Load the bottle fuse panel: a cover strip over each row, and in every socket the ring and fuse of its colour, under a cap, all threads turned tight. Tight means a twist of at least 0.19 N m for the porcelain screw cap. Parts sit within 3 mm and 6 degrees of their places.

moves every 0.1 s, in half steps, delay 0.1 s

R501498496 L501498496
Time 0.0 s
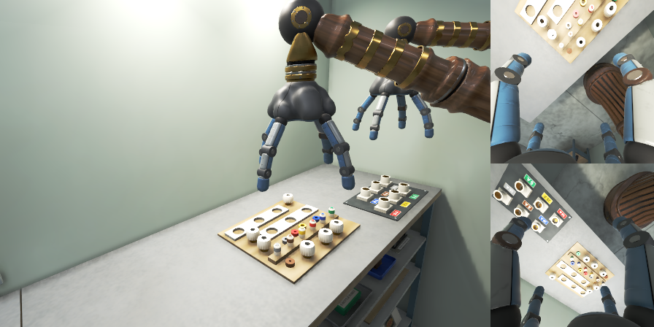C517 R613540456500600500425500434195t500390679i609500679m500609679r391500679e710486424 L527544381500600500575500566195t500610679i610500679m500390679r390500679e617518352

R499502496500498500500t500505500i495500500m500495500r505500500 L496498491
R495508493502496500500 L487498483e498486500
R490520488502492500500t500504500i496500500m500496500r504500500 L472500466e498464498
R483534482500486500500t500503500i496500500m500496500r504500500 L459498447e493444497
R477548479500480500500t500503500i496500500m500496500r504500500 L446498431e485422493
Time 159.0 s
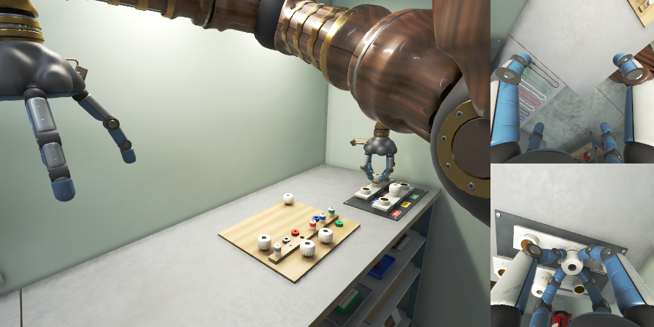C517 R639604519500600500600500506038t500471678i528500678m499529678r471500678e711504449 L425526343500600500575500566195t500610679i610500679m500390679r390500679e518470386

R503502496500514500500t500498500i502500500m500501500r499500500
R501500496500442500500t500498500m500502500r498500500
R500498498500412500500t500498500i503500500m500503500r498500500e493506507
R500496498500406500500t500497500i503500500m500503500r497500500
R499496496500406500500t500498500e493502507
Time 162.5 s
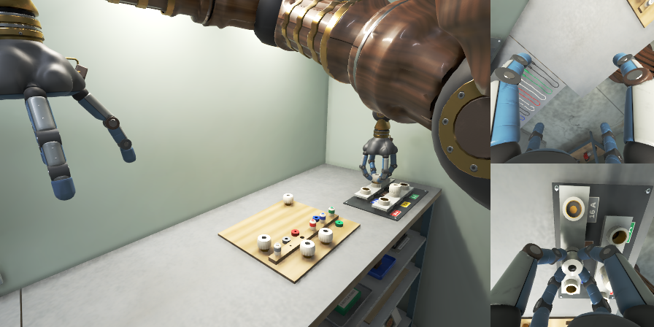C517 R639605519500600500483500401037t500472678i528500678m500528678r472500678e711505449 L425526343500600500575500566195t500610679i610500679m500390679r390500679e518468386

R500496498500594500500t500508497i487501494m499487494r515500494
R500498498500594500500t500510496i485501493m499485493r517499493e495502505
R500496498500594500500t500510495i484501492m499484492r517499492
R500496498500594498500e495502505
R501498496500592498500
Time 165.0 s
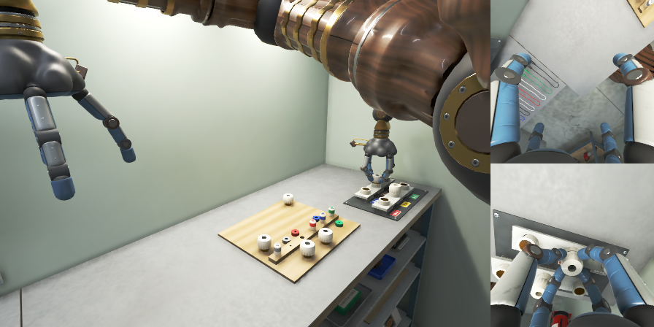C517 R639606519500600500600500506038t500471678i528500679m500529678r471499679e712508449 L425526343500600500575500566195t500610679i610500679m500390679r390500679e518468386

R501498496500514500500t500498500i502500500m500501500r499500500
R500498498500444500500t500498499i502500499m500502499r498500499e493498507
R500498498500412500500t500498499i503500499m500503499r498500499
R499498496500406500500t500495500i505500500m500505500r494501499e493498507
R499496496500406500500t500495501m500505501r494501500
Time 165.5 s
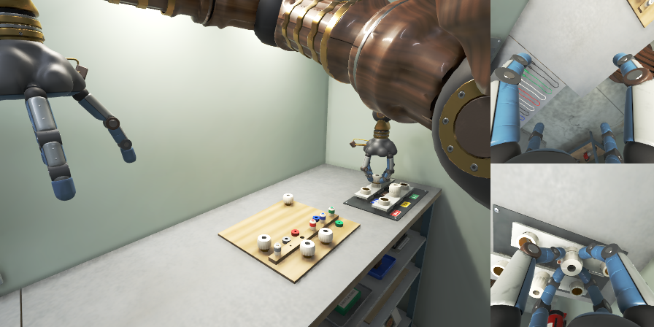C517 R639606519500600500589500545045t500467678i532500678m500532678r468499678e712507449 L425526343500600500575500566195t500610679i610500679m500390679r390500679e518468386

R501496496500406500500t500497501i504500501r496501501e493500507
R500496498500406500500
R500498498500406500500e493498507
R500498498500408500500
R500496498500408500500
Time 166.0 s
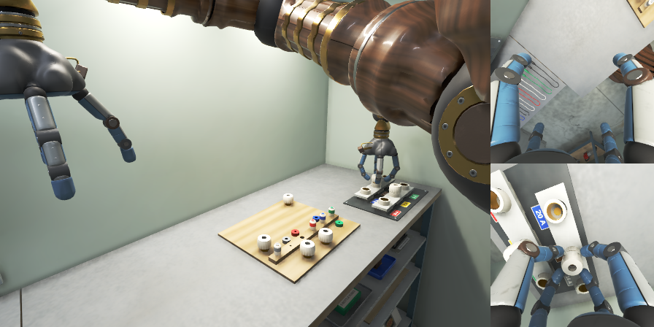C517 R640606519501600500520500598052t500464679i536500679m500535679r463500679e711506449 L425526343500600500575500566195t500610679i610500679m500390679r390500679e518468386

R498498498500408500500e493500507
R498498498500408500500
R500496498500406500500e493498507
R501498496500406500500
R500498498500408500500
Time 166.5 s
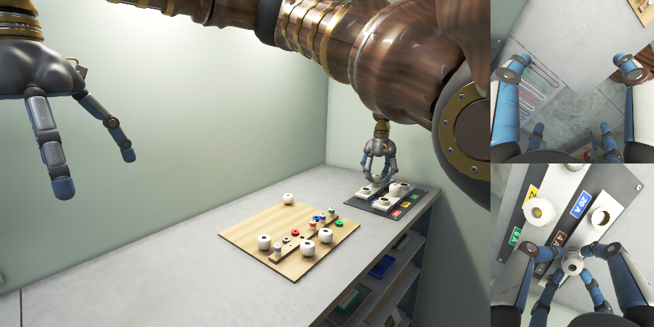C517 R639606519500600500435500576052t500464679i536500679m500535679r463500679e711506449 L425526343500600500575500566195t500610679i610500679m500390679r390500679e518468386

R499498496500408500500e493502507
R500496498500408500500
R500496498500406500500e493498507
R501498496500406500500
R498496498500408500500e495500505
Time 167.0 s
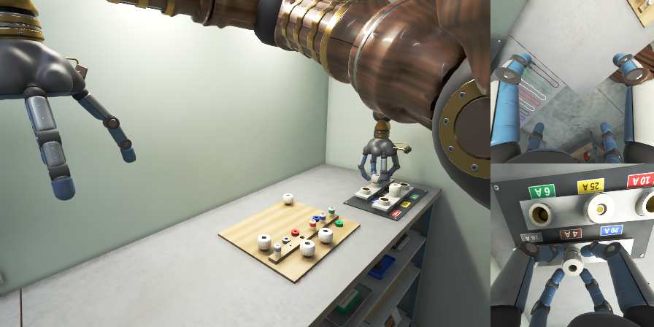C517 R640606519500600500400500497052t500464679i536500679m500535679r463500679e711506449 L425526343500600500575500566195t500610679i610500679m500390679r390500679e518468386

R498498498500408500500
R500498498500406500500e493502507
R501498496500408500500
R501496496500408500500e495500505
R499498496500406500500
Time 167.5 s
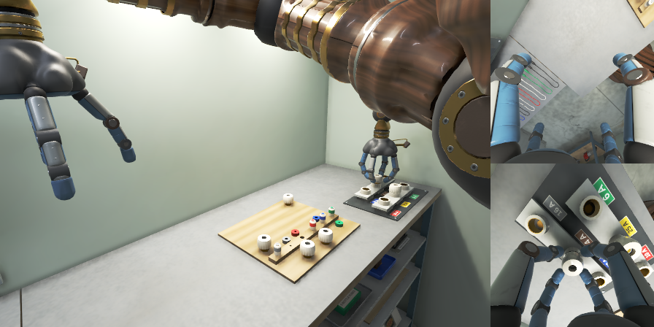C517 R640606519500600499439500421052t500464679i536500679m500535679r463500679e711505449 L425526343500600500575500566195t500610679i610500679m500390679r390500679e518468386

R498498498502406500500e495502505
R500498498500408500500
R500496498500408500500t500506500i494500500m500495500r506500499e495502505
R498498498500408500500t500510500i490500500m500490500
R501498496500414500500t500505500i495500500m500495500r506500500e497502504
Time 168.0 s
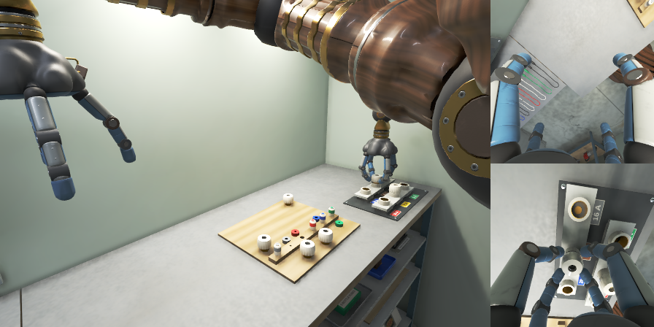C517 R639606519501600500524499403043t500469679i532500679m500532679r467500679e711506449 L425526343500600500575500566195t500610679i610500679m500390679r390500679e518468386

R501496496500446500500t500505500i494500500m500495500r504500500
Rt500500499i499500500m501501500r504500501
Rt500503498i496500498m501496498r503500498
Rt500508496i490500495m501489495r509501495
R500498498500506500500t500512495i484500492m500484492r514501492
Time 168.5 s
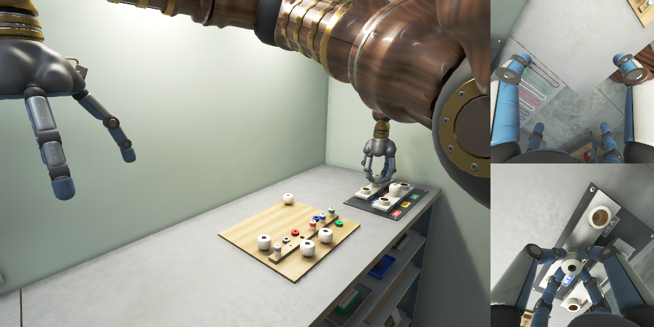C517 R639606519501600500546499411038t500471679i528500679m500529679r471500679e711505449 L425526343500600500575500566195t500610679i610500679m500390679r390500679e518468386

R500498498502540500500t500509496i487500494m500487494r511501494e498500502
R500496498502576500500r511500495
R501496496500590500500i487500494m499487494r511499495e495506505
R500496498500594500500t500510496i485500493m499485493r513499494e493504505
R500496498500594500500t500511495i484500492m499483492r515499493e495502505
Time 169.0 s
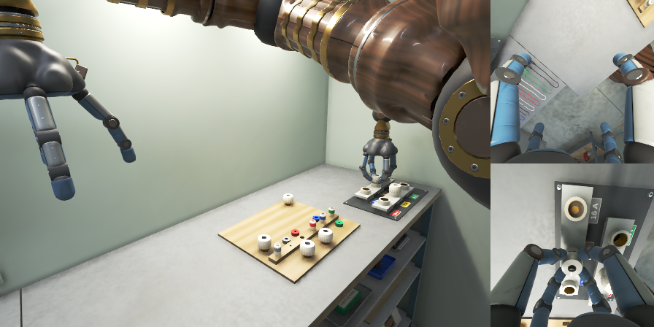C517 R639606519501600500483500402036t500472678i527500678m500528678r471500678e711505449 L425526343500600500575500566195t500610679i610500679m500390679r390500679e518468386

R500496498502592500500t500512495i483500492r516499493
R500496498502592500500e495502505
R500496498500594500500m499482492
R500498498500594500500e493504507
R500498498500594500500
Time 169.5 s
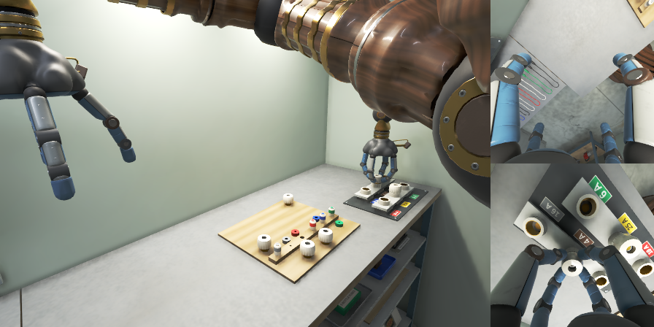C517 R639606519500600500412500452036t500473679i527500679m500528679r471500678e711506449 L425526343500600500575500566195t500610679i610500679m500390679r390500679e518468386

R500498498500594500500e493504507
R500498498502594500500
R500498498502592498500e495502505
R500498498500592500500
R500498498500594500500e493506507
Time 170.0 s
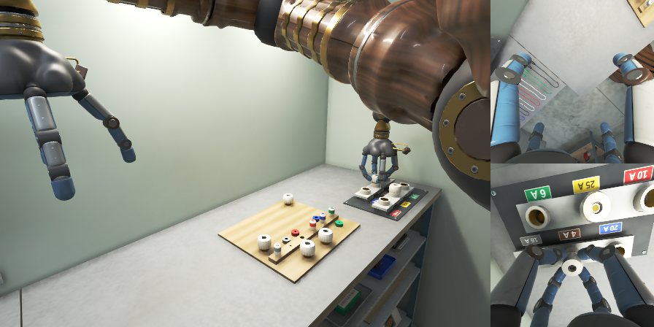C517 R639606519500600500408500538036t500472679i527500679m500528678r472500678e711506449 L425526343500600500575500566195t500610679i610500679m500390679r390500679e518468386

R500498498500594500500
R500498498500592500500e493504507
R500498498502592500500
R500498498502594498500e498504502
R502498498500594500500
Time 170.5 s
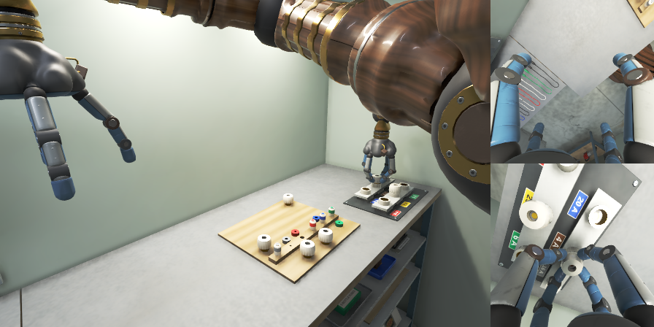C517 R639606519500600500472500596036t500472679i527500679m500528679r472500678e711507449 L425526343500600500575500566195t500610679i610500679m500390679r390500679e518468386

R502498498500594500500e493504507
R502498498500594500500
R500498498500592498500e498504502
R500498498500592498500t500512494i483501491m498483491
R501498496502594498500e498502502
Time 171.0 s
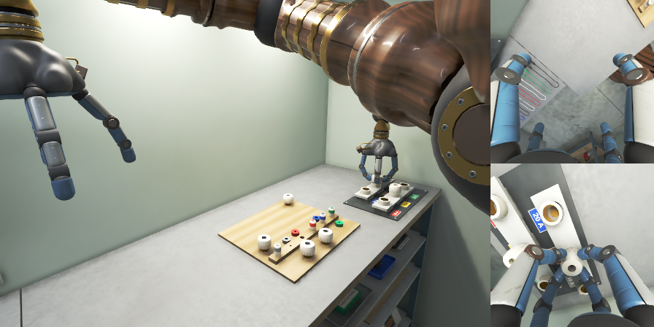C517 R639606519500600499558500582036t500472679i527500678m500528678r471500678e711508449 L425526343500600500575500566195t500610679i610500679m500390679r390500679e518469386

R503498496502594500500
R503498496500592500500e498504502
R501498496500592500500t500506497i491500496m499491496r508500496
R501498496500594498500t500501500i499500500m500500501r500501500e495506503
R501498496500582500500t500499500i501500500m500501500r499500500
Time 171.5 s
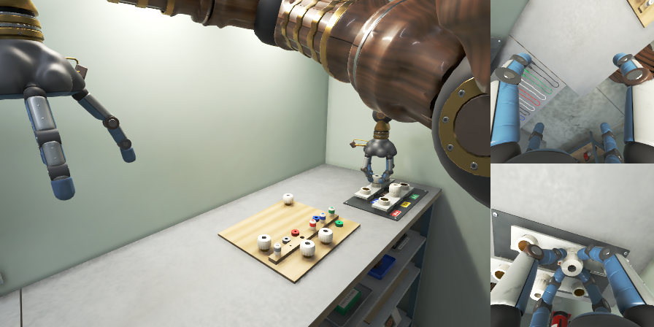C517 R639606519500600500600500506037t500471679i528499679m500528679r471500679e712509448 L425526343500600500575500566195t500610679i610500679m500390679r390500679e518468386

R501498496500514500500t500499500i501500500m500502500r499500500e493498507
R501498496500442500500t500498499i502500499m500502499r498500499
R498498498500410500500t500498500i502500500m500503500r497500500e493500507
R498498498500406500500t500494499i507500500m500506500r493500500
R501498496500406500500r495500500e493498507
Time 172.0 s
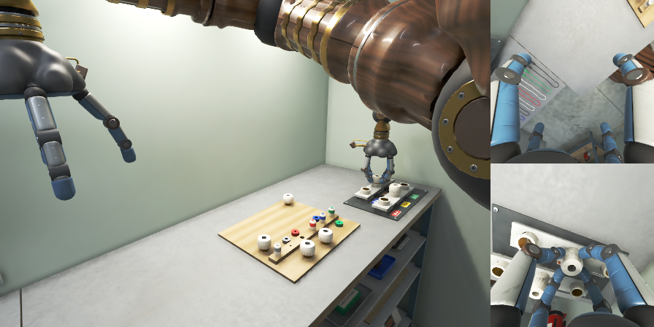C517 R639607519500600500589500546046t500467679i532500679m500532679r466500678e712509449 L425526343500600500575500566195t500610679i610500679m500390679r390500679e518468386

R501496496500406500500t500497500i504500500r497500500
R498496498500408500500e495500503
R500496498500408500500
R500498498500408500500e493496507
R499500496500408500500
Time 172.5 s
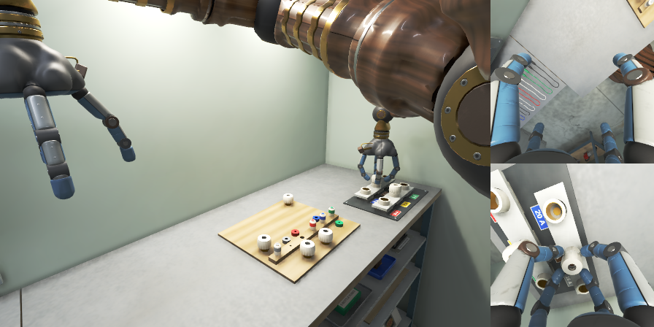C517 R640607519500600500520500598052t500464679i536500679m500536679r464500678e711507449 L425526343500600500575500566195t500610679i610500679m500390679r390500679e518468386

R498496498500406500500e493500507
R500496498500406500500
R500498498500408500500e493498507
R500496498500408500500
R500496498500408500500
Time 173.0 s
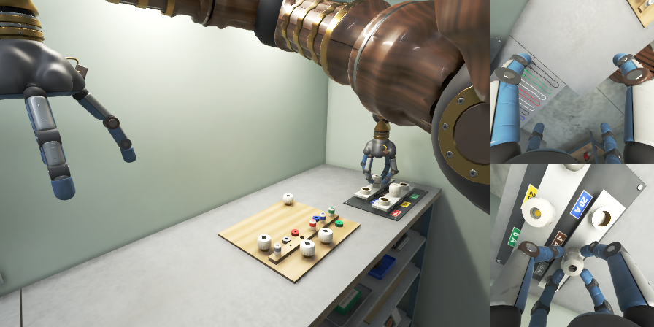C517 R639606519500600500436500577052t500464679i536500679m500536679r464500678e711506449 L425526343500600500575500566195t500610679i610500679m500390679r390500679e518468386

R499498496500408500500e493500507
R500498498500406500500
R500496498500406500500e493498507
R501498496500408500500
R498498498500408500500
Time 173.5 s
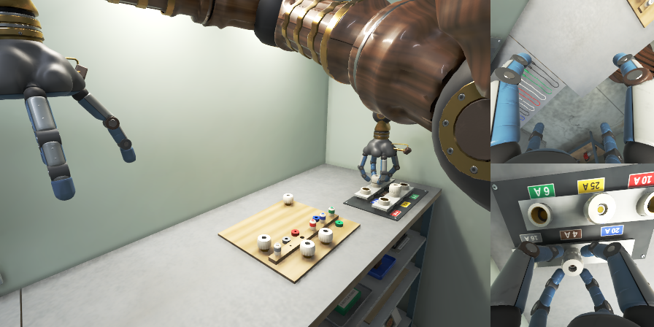C517 R639606519500600500400500498052t500464679i536500679m500536679r464500678e711506449 L425526343500600500575500566195t500610679i610500679m500390679r390500679e518468386

R498498498500406500500e493502507
R500496498500406500500
R501496496500408500500t500506500i494500500m500495500r505500500e495498505
R501498496500408500500t500510500i490500500m500490500r510500500
R500498498500414500500t500503499i496500499m500496499r503500499e495500505
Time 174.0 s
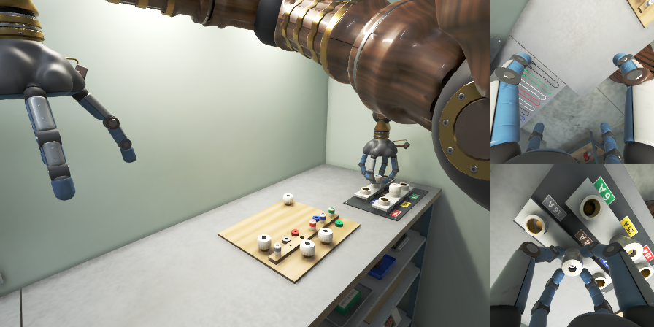C517 R639606519500600499439500420043t500469679i532500679m500532679r468500679e711506449 L425526343500600500575500566195t500610679i610500679m500390679r390500679e518468386

R500498498500446500500t500507497i490500496m500490496r509500496
Rt500502499i498500499m501497499r502501499
Rt500507498i491500497m501491497r508501498
Rt500510496i485500493m501484493r514500494
R499498496502506500500t500514494i479500490m501479490r519500491
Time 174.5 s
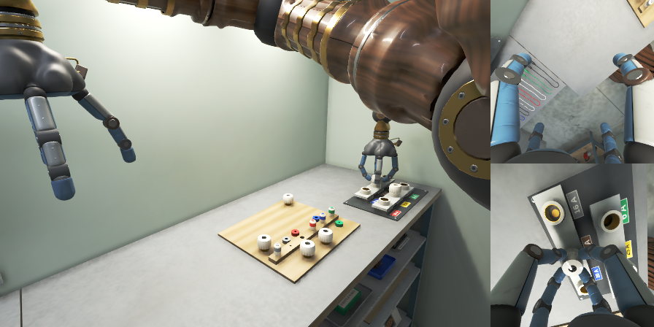C517 R639606519500600499460500408037t500472678i528500678m499530679r471500678e711505449 L425526343500600500575500566195t500610679i610500679m500390679r390500679e518468386

R499498496502540500500t500514493i479500489m501478489r520500490
R501498496500576500500i479500489m500478489e495504505
R500498498500592500500t500514493i479501489
R500498498500594500500e493502507
R500498498500594500500
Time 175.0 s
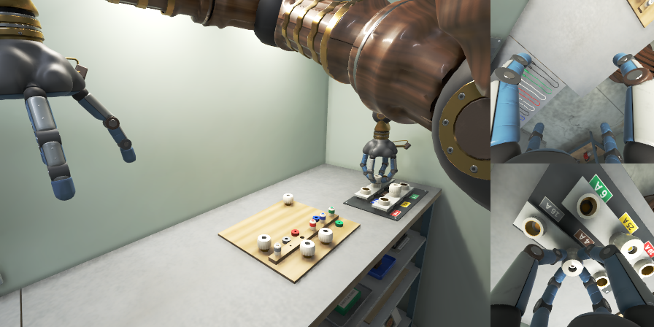C517 R639607519500600500412500452036t500473678i528499678m500529678r472500677e711506449 L425526343500600500575500566195t500610679i610500679m500390679r390500679e518468386

R500498498500594500500
R500496498500594500500e495502505
R500496498502594500500
R498498498502594498500
R500498498500594500500i478503489m498479489r519499491e493504507
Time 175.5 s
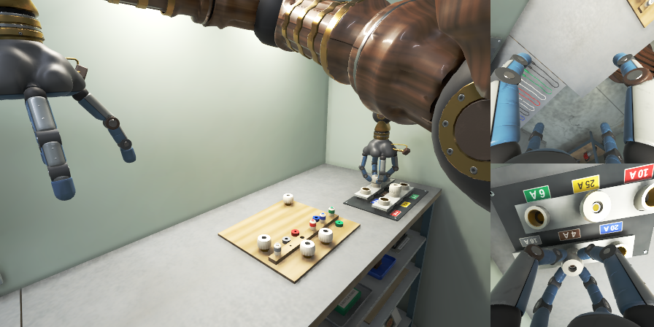C517 R639607519501600500408501539036t500473678i528499678m501529678r472500677e711507449 L425526343500600500575500566195t500610679i610500679m500390679r390500679e518468386

R500496498500594500500
R500496498500594500500
R500498498502594500500e498506502
R500498498502594500500
R500498498500594500500e493502507
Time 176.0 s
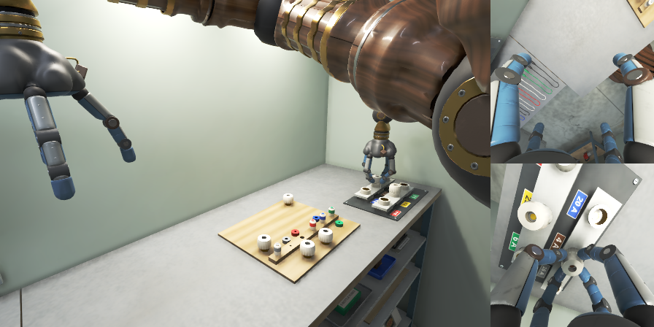C517 R639607519500600500474500597036t500473678i528500678m500528678r472500678e711507449 L425526343500600500575500566195t500610679i610500679m500390679r390500679e518467386

R500496498500594500500
R500496498500594498500
R502498498502594500500e498506502
R502496498502594500500
R502498498500594500500e493504507
